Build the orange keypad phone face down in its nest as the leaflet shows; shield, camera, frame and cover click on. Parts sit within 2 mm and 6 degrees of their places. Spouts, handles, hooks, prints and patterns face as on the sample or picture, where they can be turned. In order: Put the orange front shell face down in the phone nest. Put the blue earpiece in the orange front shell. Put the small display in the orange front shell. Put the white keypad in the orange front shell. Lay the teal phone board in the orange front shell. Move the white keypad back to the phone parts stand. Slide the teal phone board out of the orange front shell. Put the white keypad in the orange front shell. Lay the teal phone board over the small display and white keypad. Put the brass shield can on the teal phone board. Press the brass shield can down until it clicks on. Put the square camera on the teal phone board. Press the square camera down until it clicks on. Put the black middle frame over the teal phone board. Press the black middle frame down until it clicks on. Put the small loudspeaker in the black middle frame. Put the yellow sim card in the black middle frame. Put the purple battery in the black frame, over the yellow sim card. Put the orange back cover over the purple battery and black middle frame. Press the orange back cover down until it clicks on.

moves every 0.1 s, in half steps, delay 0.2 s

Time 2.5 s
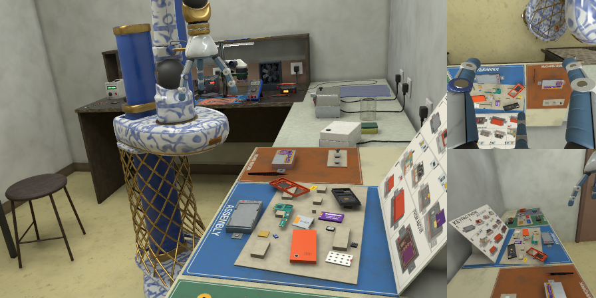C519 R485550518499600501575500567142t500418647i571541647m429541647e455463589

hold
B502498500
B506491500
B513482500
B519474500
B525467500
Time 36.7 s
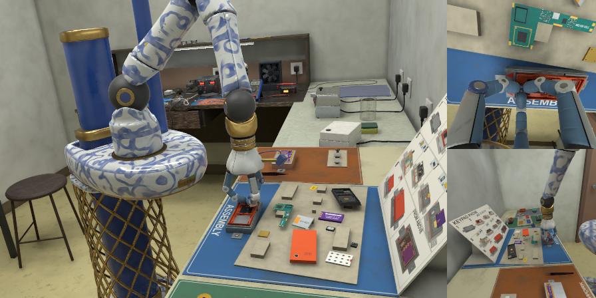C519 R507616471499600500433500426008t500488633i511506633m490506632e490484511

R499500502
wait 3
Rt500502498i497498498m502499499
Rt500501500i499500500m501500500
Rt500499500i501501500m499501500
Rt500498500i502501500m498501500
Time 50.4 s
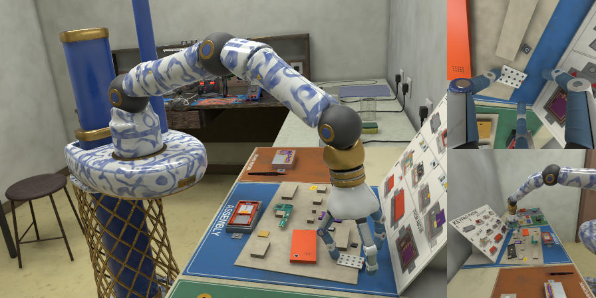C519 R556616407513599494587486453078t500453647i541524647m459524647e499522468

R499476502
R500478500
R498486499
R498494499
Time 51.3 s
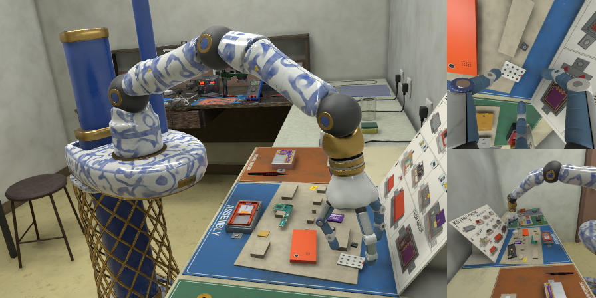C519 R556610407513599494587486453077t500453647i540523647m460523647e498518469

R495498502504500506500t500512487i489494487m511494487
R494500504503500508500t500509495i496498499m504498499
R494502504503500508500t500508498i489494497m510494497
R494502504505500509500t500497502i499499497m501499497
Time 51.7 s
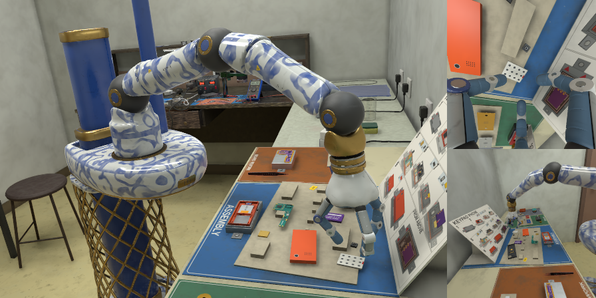C519 R554610408508600496587491452050t500467635i529517636m471517636e498520469

R492508503505500509500t500497499
R495520502506500507500t500498497i502501497
R497528503504500506500i502501499
R497526503502500505500
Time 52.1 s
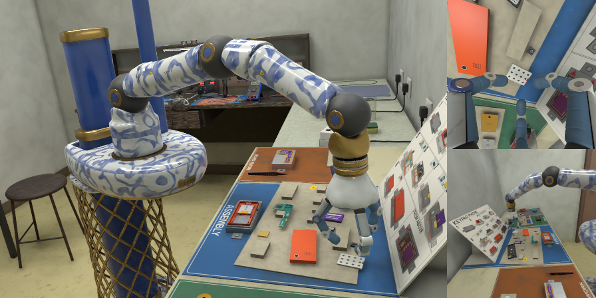C519 R553613408502600500588498452047t500467634i527515633m473515633e499525467

R497518503503500503500t500500499
Rt500500499
R500504500
hold
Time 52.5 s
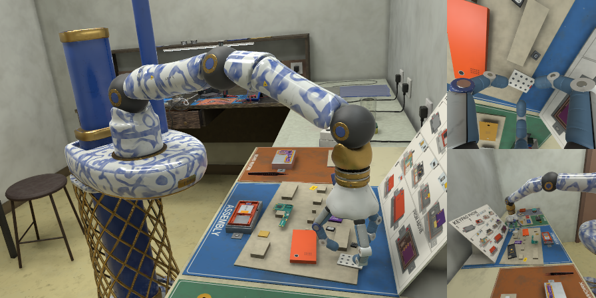C519 R552616409500600501588501452047t500468633i527516632m472516633e499530466

R500500500
hold
R500504500
R500508500
R500512500
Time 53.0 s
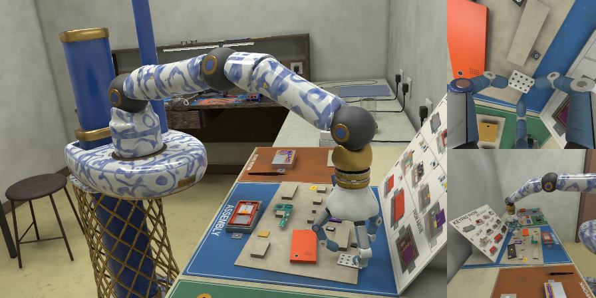C519 R552617409500600501588501452047t500468632i527516632m472516633e499530466

R500514500
R500514500
R500514500
R500510500
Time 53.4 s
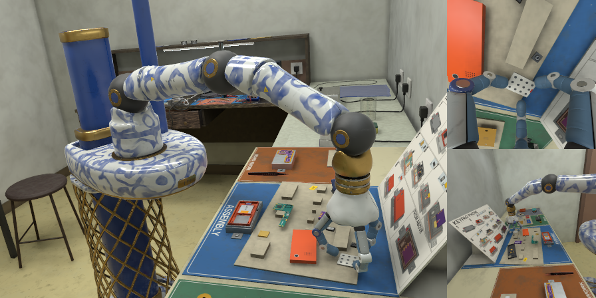C519 R552620409500600501588501452047t500468632i527516632m472516633e500532465

hold
R498500499
R498500499500498500500
R500500500
hold
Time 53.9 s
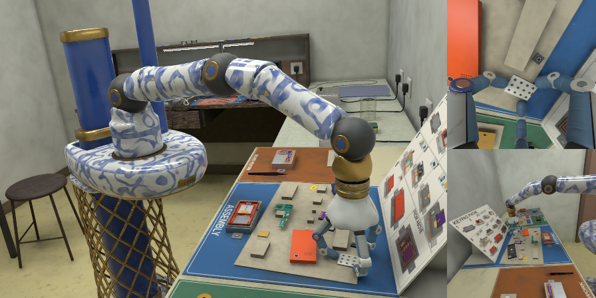C519 R552621409500600501588501452047t500468632i527516632m472516633e500533465

Rt500502500i498499500m503499500
Rt500504500i496498500m504498500
Rm504498500
Ri497498500m503498500
Rt500502500i499499500m501500500
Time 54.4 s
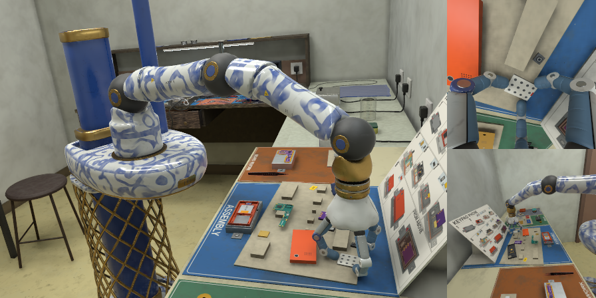C519 R552621409500600501588501453042t500471632i525515632m475514632e500533465

Rt500504499i496498498m504498498
Ri495498498m505498498
R497490503500498500500t500504499m505497498
R493478506500494500500i495498498
R478464519500478500500m505498498
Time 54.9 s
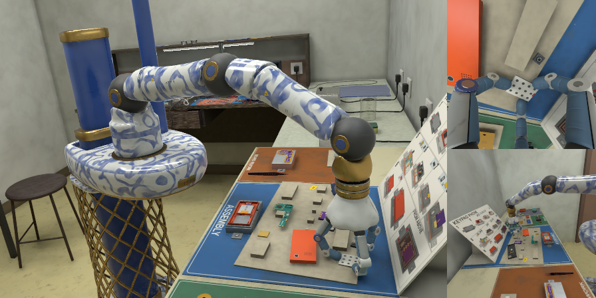C519 R552621409499600501588501453038t500474632i524514633m476513632e500532465

R460454534500460500500m505499498
R439460551500442500500e482388544
R425474562499428502500m505500498e471392544
R420488569499420502500t500500499i496499498
